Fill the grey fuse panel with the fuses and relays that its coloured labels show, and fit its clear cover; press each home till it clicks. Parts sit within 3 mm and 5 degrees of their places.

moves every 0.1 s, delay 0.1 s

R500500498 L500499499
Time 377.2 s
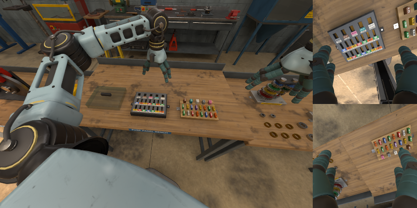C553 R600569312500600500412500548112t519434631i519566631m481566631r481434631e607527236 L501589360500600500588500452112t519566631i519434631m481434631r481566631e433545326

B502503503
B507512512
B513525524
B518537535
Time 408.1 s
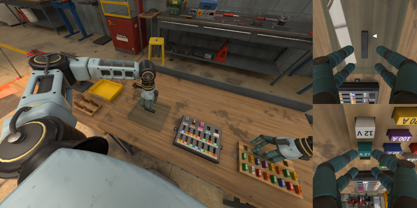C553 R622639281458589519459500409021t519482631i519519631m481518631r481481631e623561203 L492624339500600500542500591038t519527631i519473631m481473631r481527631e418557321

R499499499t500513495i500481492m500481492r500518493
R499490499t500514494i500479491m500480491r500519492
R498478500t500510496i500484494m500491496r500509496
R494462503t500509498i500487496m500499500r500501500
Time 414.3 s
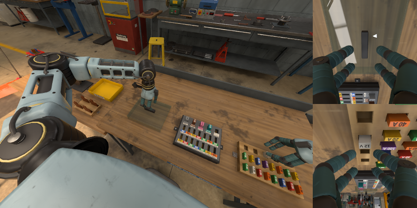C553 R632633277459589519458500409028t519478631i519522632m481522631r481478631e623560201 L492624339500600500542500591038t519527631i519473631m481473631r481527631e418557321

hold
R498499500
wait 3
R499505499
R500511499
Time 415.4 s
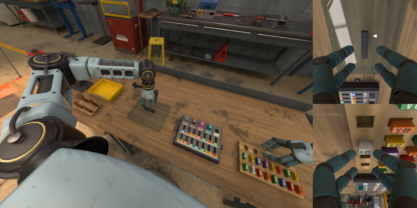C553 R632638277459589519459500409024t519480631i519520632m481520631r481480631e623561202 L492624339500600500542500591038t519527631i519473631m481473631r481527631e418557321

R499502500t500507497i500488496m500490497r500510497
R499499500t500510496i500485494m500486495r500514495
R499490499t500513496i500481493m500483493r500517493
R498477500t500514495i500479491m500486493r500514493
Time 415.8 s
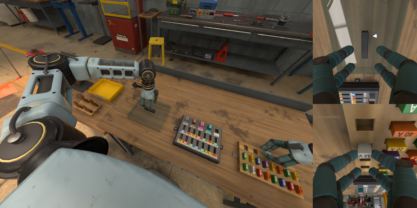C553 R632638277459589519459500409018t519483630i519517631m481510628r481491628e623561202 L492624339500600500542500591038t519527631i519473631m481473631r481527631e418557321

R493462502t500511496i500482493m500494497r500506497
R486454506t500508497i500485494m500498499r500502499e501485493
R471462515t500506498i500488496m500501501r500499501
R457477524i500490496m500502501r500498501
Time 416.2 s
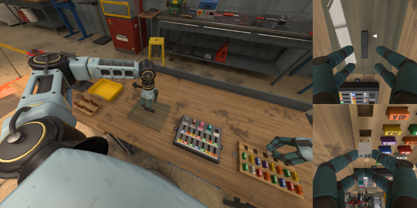C553 R629626279459589519458501409018t519483630i519517631m481507627r481494627e623557199 L492624339500600500542500591038t519527631i519473631m481473631r481527631e418557321

R447491530t500505499i500491497m500503501r500497501
R444497532
R443499532t500505499m500502501r500498501
R442499531i500492498
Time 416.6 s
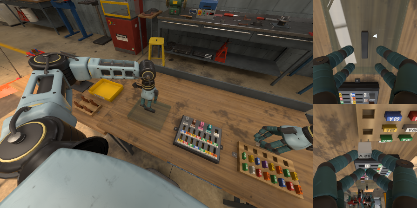C553 R612623289459589519459500409019t519483631i519517631m481509628r481491628e623557206 L492624339500600500542500591038t519527631i519473631m481473631r481527631e418557321

R442499531m500501501r500499501e497496533 Le501500501
R443500531t500504499i500493498m500502501r500498501e495494537
R446503530t500503499i500493498m500502501r500498501e494497536
R451508526i500495498m500503501r500497501e492502537
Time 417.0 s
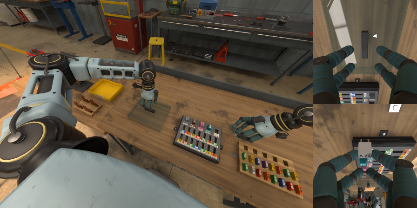C553 R589623302459589519459500409019t519483631i519518631m481511629r481489629e622555218 L492624339500600500542500591038t519527631i519473631m481473631r481527631e418557321

R466513518t500502500i500496499m500504501r500496501
R481516509
R493513503m500502500r500498500
Rt500503499i500495499
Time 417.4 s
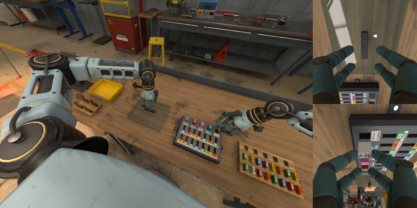C553 R581627306459589518459500409020t519482631i519518631m481514630r481486630e620557224 L492624339500600500542500591038t519527631i519473631m481473631r481527631e418557321

R500502499
hold
Rt500504499i500494498m500498500r500502500
Rt500504498i500492497m500497499r500503499
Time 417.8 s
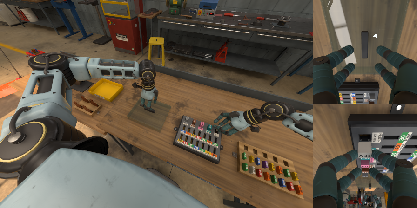C553 R580628307459589519459500409019t519482631i519518631m481513629r481487629e620557225 L492624339500600500542500591038t519527631i519473631m481473631r481527631e418557321

Rt500505498r500503499
Rm500497499r500503499
R501500498t500506498i500491497m500497499r500503499
Rt500507498i500489496m500495499r500504499
Rm500497499
Ri500490497r500502500
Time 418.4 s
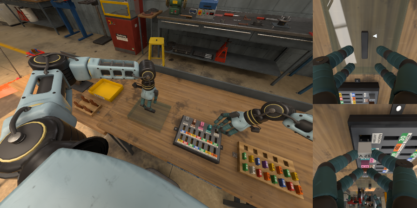C553 R581629307459589519458500409018t519483631i519517631m481509628r481491628e620557224 L492624339500600500542500591038t519527631i519473631m481473631r481527631e418557321

R499499499t500505499i500491498m500502501r500499501
Rt500504499i500493498m500504501r500497501
R499502499t500503499i500495498m500505502r500495501
R499507499t500502500i500496499m500505502r500495502
R499512499r500496502
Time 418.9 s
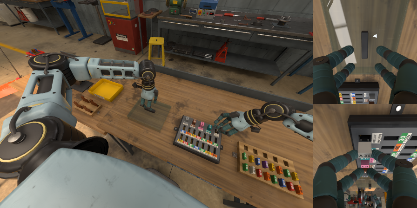C553 R581629307459589519459500409019t519482631i519518631m481512629r481489629e620558225 L492624339500600500542500591038t519527631i519473631m481473631r481527631e418557321

R499514499r500498501
R500512499t500502500i500498500m500501500
R500509499t500500499i500500499m500499500r500502499
R500505499t500498499i500502499m500501499r500499499
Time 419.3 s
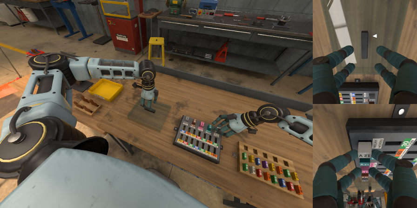C553 R580634307459589519459500409020t519482632i519518632m481514630r481486630e620560226 L492624339500600500542500591038t519527631i519473631m481473631r481527631e418557321

Rt500496500i500504500m500503500r500497500
R500496499t500496500r500496500
R501487498t500498500m500504500r500495500
R508481490t500496500i500504500m500507501r500492501
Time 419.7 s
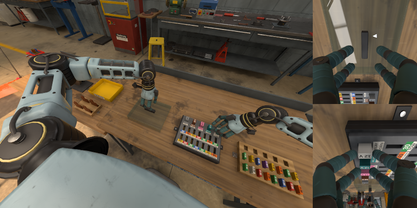C553 R581634307459589519459500409027t519478631i519522631m481517630r481484630e620559225 L492624339500600500542500591038t519527631i519473631m481473631r481527631e418557321

R521482478m500507501r500493501
R532487466m500506501r500494501
R539493459
R542497456
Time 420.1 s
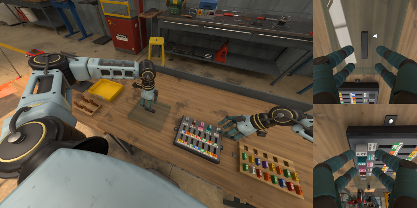C553 R590628297459589520458501409034t519475631i519525631m481524631r481476631e623558213 L492624339500600500542500591038t519527631i519473631m481473631r481527631e418557321

R542499456
R542500457
R542500457
R541503458
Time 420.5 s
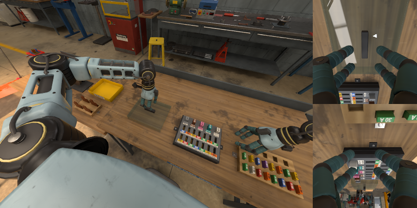C553 R605628282459589520458501409034t519475631i519525631m481524631r481476631e623558198 L492624339500600500542500591038t519527631i519473631m481473631r481527631e418557321

R538507460
R530512468
R519516479
R509514490
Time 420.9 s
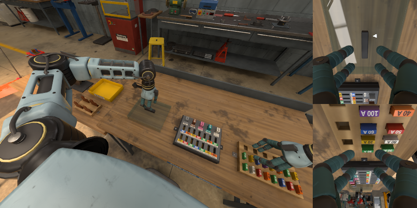C553 R616631272459589519458501409034t519475631i519525631m481524631r481476631e621559189 L492624339500600500542500591038t519527631i519473631m481473631r481527631e418557321

hold
hold
hold
hold
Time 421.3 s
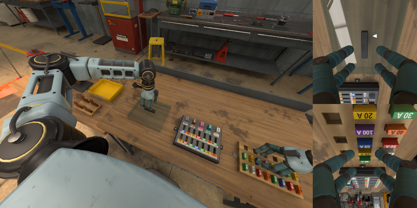C553 R617634270459589519459500409034t519475631i519525631m481524631r481476631e621560189 L492624339500600500542500591038t519527631i519473631m481473631r481527631e418557321

hold
hold
R499499500
R498499500
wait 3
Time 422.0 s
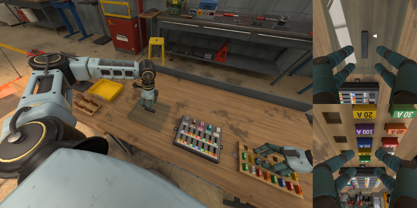C553 R617634270459589519458500409034t519475631i519525631m481524631r481476631e621560189 L492624339500600500542500591038t519527631i519473631m481473631r481527631e418557321

R499506500
R498512500
R498516500e502500507
R499515500t500505500i500495500m500496500r500504500
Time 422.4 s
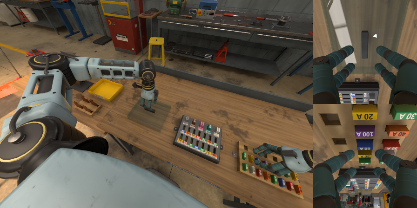C553 R617637270459589519459500409034t519475631i519525631m481524631r481476631e622560191 L492624339500600500542500591038t519527631i519473631m481473631r481527631e418557321

R499510500t500509497i500485496m500487496r500514496
R499505499t500504500i500496500m500496500r500504500
Rt500509497i500486495m500487496r500513496
R499499499t500515495i500476490m500481492r500519492
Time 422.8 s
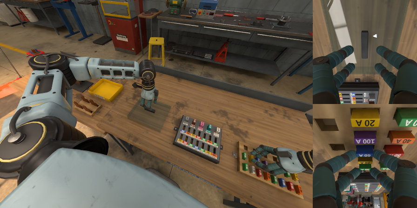C553 R617640270459589519459500409025t518479631i519520631m481516629r481484630e622560192 L492624339500600500542500591038t519527631i519473631m481473631r481527631e418557321

R500489499t500516494i500475489m500480491r500519491
R498476500t500514496i500479492m500490496r500510496
R491461504t500510497i500484494m500499500r500501500
R480453509t500507498i500488496m500503502r500497502
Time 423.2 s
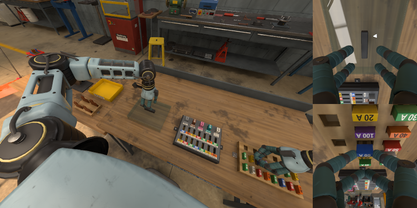C553 R616633271459589519458500409023t518480630i519520630m481506626r481494626e621559189 L492624339500600500542500591038t519527631i519473631m481473631r481527631e418557321

R464463517t500506499i500491498m500505503r500495503
R450479525t500504500i500493499m500507503r500493503
R441492530t500503499i500495499m500507502r500493502
R438498531i500495499m500506502r500494502e505496534
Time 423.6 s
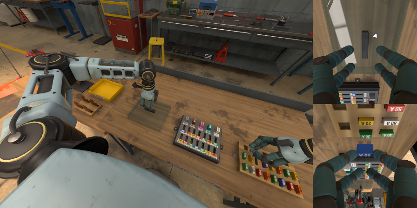C553 R601623279459589519458500409025t518480631i519521631m481513629r481488629e622557194 L492624339500600500542500591038t519527631i519473631m481473631r481527631e418557321

R438499531t500502499i500496499m500505501r500495501e504495539
R438500531t500502500e500495544
R437500531e498496550
R437500531t500505499i500493498m500498499r500502499e495497553
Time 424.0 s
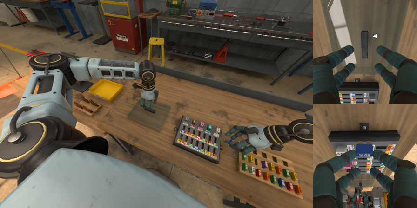C553 R580624290459589518459500409026t518479631i519521631m481517630r481483630e623556208 L492624339500600500542500591038t519527631i519473631m481473631r481527631e418557321

R438499531m500497499r500503499e491497555
R437499531e486497557
R437500531t500504499i500494498m500500501r500501500e482497557
R438501531t500503500i500495499m500502501r500498501
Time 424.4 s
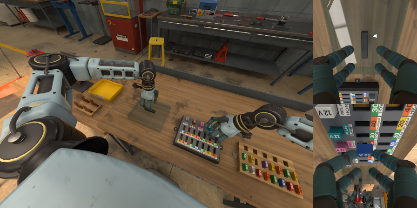C553 R558623301459589518459500409025t518480631i519521631m481515629r481485629e619554228 L492624339500600500542500591038t519527631i519473631m481473631r481527631e418557321

R440503530t500502500i500496499
R445507527m500502500r500497501
R460513519i500497499m500502500
R477517510t500502499r500498500
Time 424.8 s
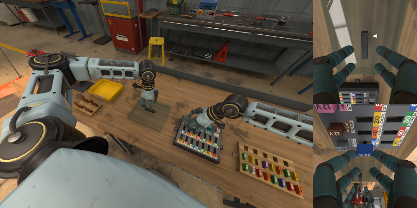C553 R539626311459589518459500409026t518479631i519521631m481517630r481483630e610555245 L492624339500600500542500591038t519527631i519473631m481473631r481527631e418557321

R491514504m500502500
Ri500497499
Ri500496499m500500501
Rt500505499i500492498m500495499r500505499
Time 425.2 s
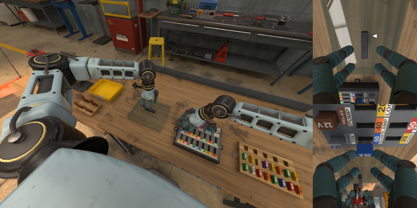C553 R537630312459589519459500409026t518479631i519521631m481519630r481482630e608557247 L492624339500600500542500591038t519527631i519473631m481473631r481527631e418557321

Rt500507498i500489497m500492498r500507498
hold
Rt500505499i500492498m500498500r500502500
R501500498t500504499i500494498m500502501r500498501
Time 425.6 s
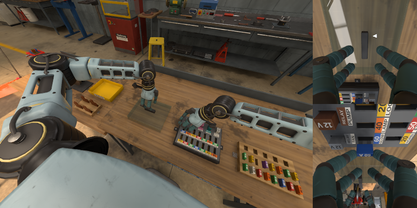C553 R537630312459589519459500409025t518480631i519521631m481512629r481487629e608557247 L492624339500600500542500591038t519527631i519473631m481473631r481527631e418557321

Rt500503499m500504501r500496501
R501500498t500503499i500496499m500504501r500496501
Rt500502500m500504501
Rr500497501
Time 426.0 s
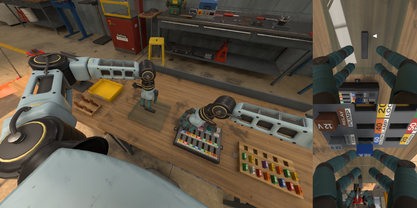C553 R537630312459589519459500409026t518479631i519521631m481517630r481484630e608558247 L492624339500600500542500591038t519527631i519473631m481473631r481527631e418557321

Ri500497500
Rm500502500
R500502498t500502499
R500507498i500497499r500499500
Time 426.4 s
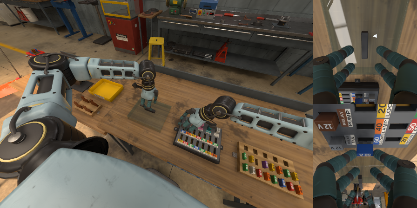C553 R537630312459589519458500409026t518479631i519522632m481518630r481482631e608558247 L492624339500600500542500591038t519527631i519473631m481473631r481527631e418557321

R500511498
R500513499
R500512499t500501500i500498500
R500509499t500500501i500500501
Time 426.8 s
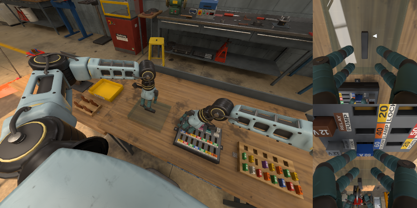C553 R537634312459589519459500409026t518479631i519522632m481519630r481481631e608560248 L492624339500600500542500591038t519527631i519473631m481473631r481527631e418557321

R500505499t500498500i500502500m500502500r500498500
Rt500496500i500504500m500505500r500496500
R501494498r500496500
R502482497r500496500
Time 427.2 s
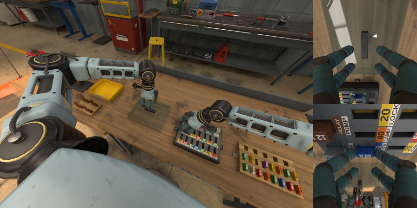C553 R537635312459589519459500409034t518475631i519525632m481523630r481478631e608560248 L492624339500600500542500591038t519527631i519473631m481473631r481527631e418557321

R513477490i500501499m500502500r500497500
R531480478i500500499e521487470 Le501501501
R547488467
R555494461m500501501
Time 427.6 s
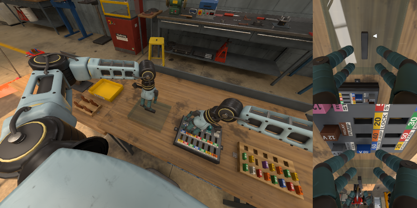C553 R546628306459589519458501409034t518475631i519525631m481524630r481476631e615556238 L492624339501600500542500591038t519527631i519473631m481473631r481527631e418557321

R557498459
R557500459
R557501459499500500500r500499500
R557501459
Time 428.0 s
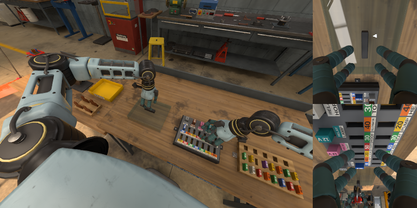C553 R565628293459589520458501409034t518475631i519525631m481525631r481476631e622557217 L492624339500600500542500591038t519527631i519473631m481473631r481527631e418557321

R557500459
R557500459
R557500459
R558501459
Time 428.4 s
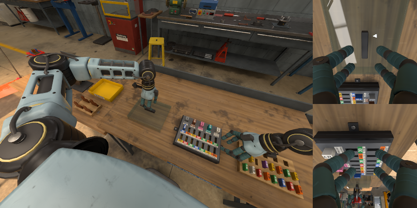C553 R588628277459589520458501409034t518475631i519525631m481525631r481475631e623558195 L492624339500600500542500591038t519527631i519473631m481473631r481527631e418557321

R558501459
R557500459
R556502460
R554505461
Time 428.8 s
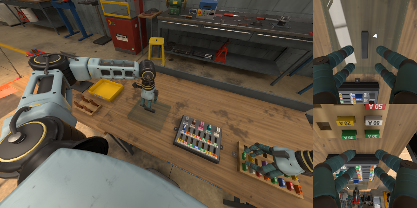C553 R605628265458589520458500409034t518475631i519525631m481525631r481475631e619559181 L492624339500600500542500591038t519527631i519473631m481473631r481527631e418557321

R545510467
R530516477
R516517488
R506511495
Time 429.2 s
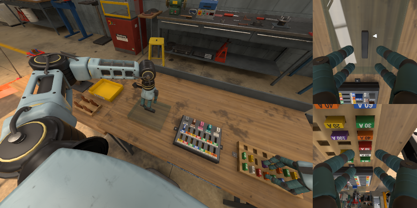C553 R618633256458589519458500409034t518475631i519525631m481525631r481475631e617559177 L492624339500600500542500591038t519527631i519473631m481473631r481527631e418557321

hold
hold
R499499499
hold
hold
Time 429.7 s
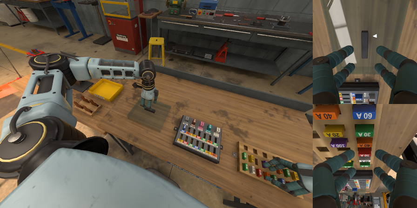C553 R619634256459589519458500409034t518475631i519525631m481525631r481475631e617559177 L492624339500600500542500591038t519527631i519473631m481473631r481527631e418557321

hold
R498499501
hold
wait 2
R500505499
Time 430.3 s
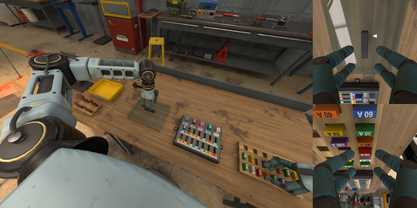C553 R618634256459589519458500409034t518475631i519525631m481525631r481475631e617559177 L492624339500600500542500591038t519527631i519473631m481473631r481527631e418557321

R500511499
R500515499
R500515499t500505500i500495500m500495500r500504500
R500511499
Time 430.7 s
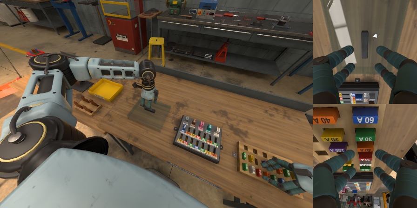C553 R619639256459589519458500409030t518477631i519524631m481523631r481476631e618560179 L492624339500600500542500591038t519527631i519473631m481473631r481527631e418557321

Rr500504500
R499502499t500504499i500495499m500495499r500504500
R499499499t500507498i500489497m500490497r500509498
R499490499t500509496i500486495m500487495r500512496
